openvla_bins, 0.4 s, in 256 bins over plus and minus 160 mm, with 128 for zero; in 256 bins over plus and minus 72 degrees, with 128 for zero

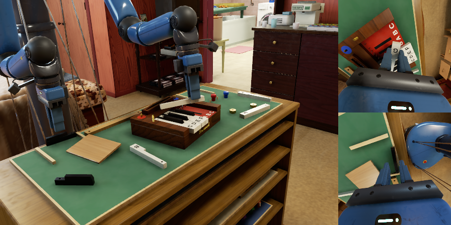R -335 38 882, 4 92 38, -63 -27 72, 27. L 76 -55 906, 15 96 25, 25 21 -95, 20. Base. Camera 423, -5 -92 -38

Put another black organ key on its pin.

128 128 128 128 128 128 75 143 134 113 138 191 144 0 128 128 128
